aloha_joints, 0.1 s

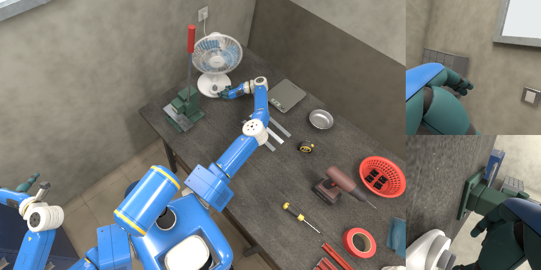R joints 74 100 -100 48 10 89 7, 522 -629 1058, 89 16 -44, -18 98 -1, 33, tips 15 14 124, 15 80 125, 6 44 75. L joints 81 124 -24 134 75 -81 122, 413 350 1365, 89 -13 -44, -30 -89 -34, 96, tips 15 12 123, 21 -106 124, 4 -106 125. Torso joints 530. Base. Camera -177 -12 2161, 41 -28 -87, -56 -83 0
[1.419, 2.173, -0.418, 2.334, 1.312, -1.421, 2.136, 1.00, 0.015, 0.012, 0.123, 0.021, -0.106, 0.124, 0.004, -0.106, 0.125, 1.288, 1.751, -1.743, 0.829, 0.167, 1.546, 0.118, 0.35, 0.015, 0.014, 0.124, 0.015, 0.080, 0.125, 0.006, 0.044, 0.075, 0.530, 0.000, 0.000, 0.000]

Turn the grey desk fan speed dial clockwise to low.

[1.418, 2.172, -0.418, 2.333, 1.311, -1.421, 2.136, 1.00, 0.015, 0.012, 0.123, 0.021, -0.106, 0.124, 0.004, -0.106, 0.125, 1.286, 1.734, -1.740, 0.814, 0.169, 1.544, 0.119, 0.35, 0.015, 0.013, 0.124, 0.016, 0.080, 0.125, 0.006, 0.044, 0.075, 0.530, 0.000, 0.000, 0.000]
